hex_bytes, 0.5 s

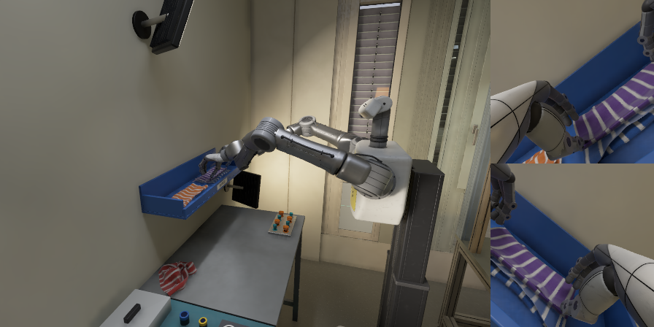R -135 448 1576, -37 93 6, -92 -37 14, 28, tips 15 29 134, 25 74 136, 6 72 135, -11 71 131. L -201 447 1378, -35 93 14, 86 38 -34, 27, tips 15 -29 134, 24 -72 135, 7 -72 135, -11 -70 131. Base. Camera 831, 0 28 96, 100 1 0

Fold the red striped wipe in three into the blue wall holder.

80380D7CA800800800BBF8058107FB8037ED7FE7FF7F17FD80080E8008007F77D6800800800BAF8057F27FF8008008008008008008007F2800800800800
